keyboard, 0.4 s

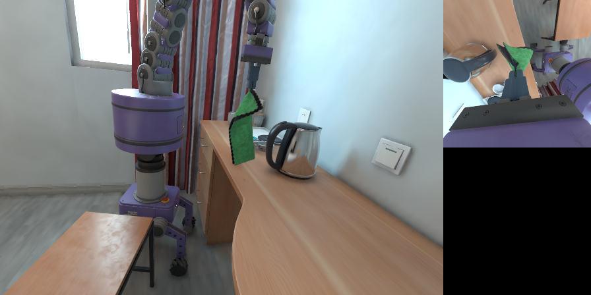R 109 28 741, 0 100 0, -100 0 -8, 4. Base. Camera 1118, 4 35 94, 99 -11 0

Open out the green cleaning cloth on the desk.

-
